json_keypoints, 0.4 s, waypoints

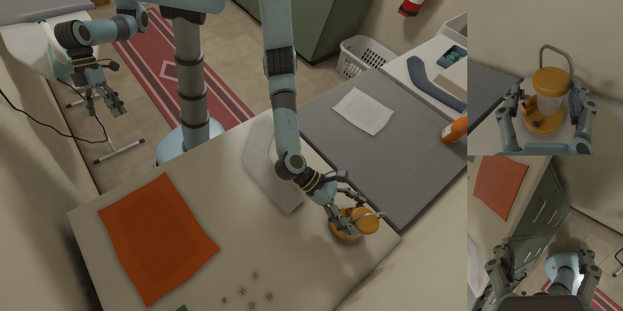R 422 -152 981, 46 30 -84, -13 -91 -40, 104. L 596 627 973, 36 90 -25, 93 -37 0, 85. Camera 872 282 1602, -53 -2 -85, -17 98 8
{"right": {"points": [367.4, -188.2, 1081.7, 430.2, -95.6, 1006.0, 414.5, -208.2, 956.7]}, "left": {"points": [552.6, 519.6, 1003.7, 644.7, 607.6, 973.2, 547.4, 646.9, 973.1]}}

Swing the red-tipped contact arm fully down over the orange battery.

{"right": {"points": [367.8, -188.7, 1081.6, 430.7, -96.1, 1006.0, 414.9, -208.7, 956.6]}, "left": {"points": [553.8, 516.3, 1003.1, 645.1, 604.3, 972.6, 550.3, 642.9, 971.9]}}
